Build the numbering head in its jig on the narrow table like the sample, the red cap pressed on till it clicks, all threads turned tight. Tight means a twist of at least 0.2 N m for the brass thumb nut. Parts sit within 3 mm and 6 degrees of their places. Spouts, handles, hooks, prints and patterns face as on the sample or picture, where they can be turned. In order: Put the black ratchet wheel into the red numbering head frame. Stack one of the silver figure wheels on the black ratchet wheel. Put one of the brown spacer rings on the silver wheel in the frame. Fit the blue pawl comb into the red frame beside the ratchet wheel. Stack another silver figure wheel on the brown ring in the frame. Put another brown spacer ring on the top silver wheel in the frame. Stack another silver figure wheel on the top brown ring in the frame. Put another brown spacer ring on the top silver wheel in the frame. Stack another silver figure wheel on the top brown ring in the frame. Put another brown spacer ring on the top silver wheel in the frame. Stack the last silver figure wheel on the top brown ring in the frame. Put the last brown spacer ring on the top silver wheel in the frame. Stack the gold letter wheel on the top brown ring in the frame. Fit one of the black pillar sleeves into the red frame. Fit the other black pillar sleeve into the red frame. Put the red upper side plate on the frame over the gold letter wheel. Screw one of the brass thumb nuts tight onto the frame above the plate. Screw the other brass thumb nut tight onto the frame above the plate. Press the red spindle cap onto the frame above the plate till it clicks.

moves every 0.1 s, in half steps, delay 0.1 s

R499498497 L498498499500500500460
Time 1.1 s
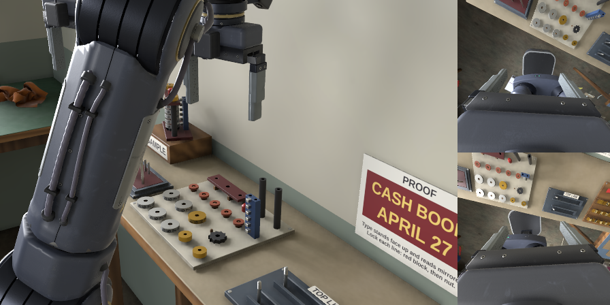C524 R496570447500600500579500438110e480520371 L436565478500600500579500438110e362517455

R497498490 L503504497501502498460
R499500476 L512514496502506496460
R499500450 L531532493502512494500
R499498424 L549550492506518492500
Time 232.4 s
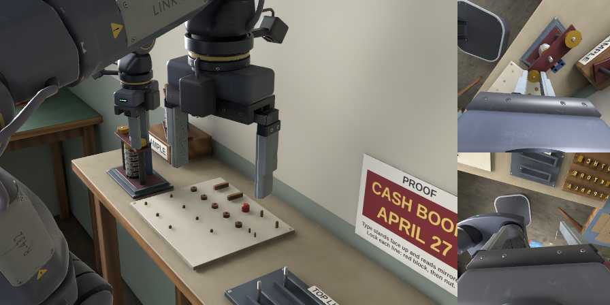C524 R496570389500600500579500438110e452527326 L451616522499600500553501585025e401529470

L498500499498610499500
L498500499499614497500
L498500499499614497500
L498500499500612500500
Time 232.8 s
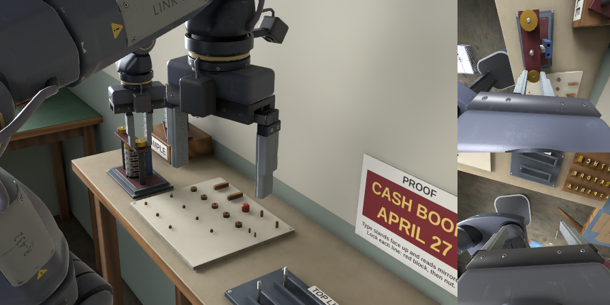C524 R496569389500600500579500438110e452527326 L451617522500600499598500519025e397530474

L498500499500610500500
L498500499500612500500
L498500499499612497500
L499500497498610499500
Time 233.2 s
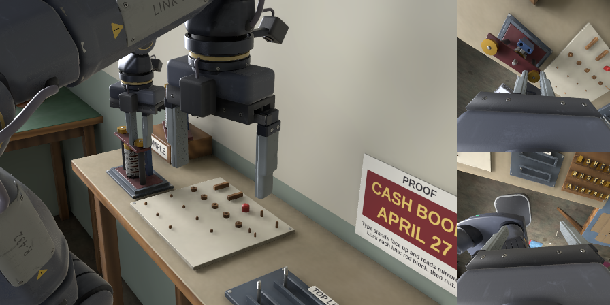C524 R496569389500600500579500438110e452527326 L451617522499600499581500442024e393531478

L496500498500612500500
L496500498500612500500
L496500498498612499500
L498500499498614499500
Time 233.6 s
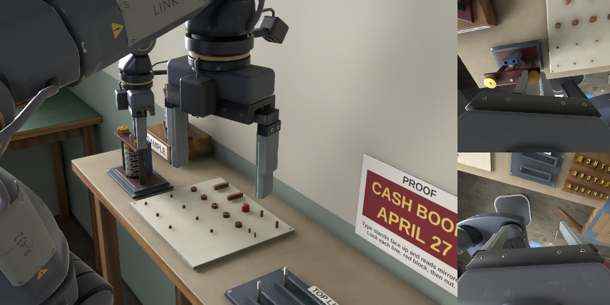C524 R496569389500600500579500438110e452527326 L451617522499600500512500401024e389532482

L498500499498610499500
L498500499498610499500
L498500499499612497500
L498500499499614497500
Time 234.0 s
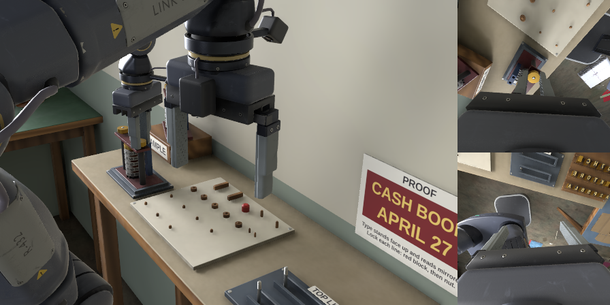C524 R496569389500600500579500438110e452527326 L451617522499600500436499423024e386535486

L497500501500610500500
L497500501500612500500
L497500501501612498500
L497500501499612497500
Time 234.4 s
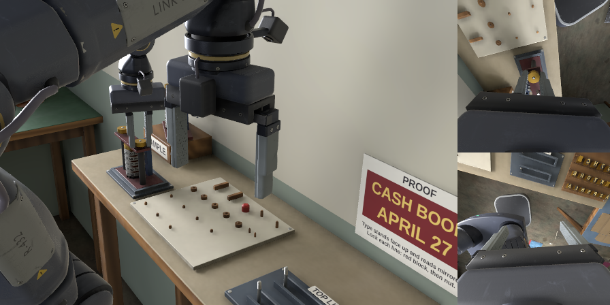C524 R496569389500600500579500438110e452527326 L451617522499600500400499496024e383537490

L500500500499610497500
L500500500501608498500
L500500500501576498500
hold
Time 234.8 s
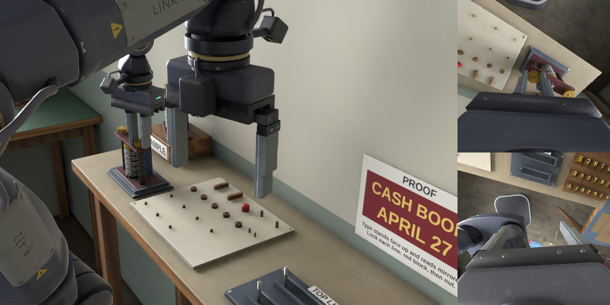C524 R496569389500600500579500438110e452527326 L451617522500600500426500567024e381540493

hold
hold
L500500500501500498511
hold
hold
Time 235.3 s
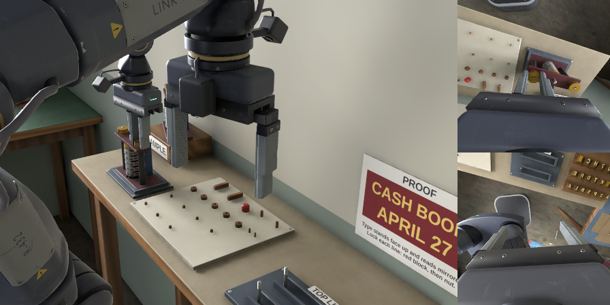C524 R496569389500600500579500438110e452527326 L451617522500600500431500572024e381540493

hold
L498498499500482500500
L498498499500442500500
L499498497500406500500
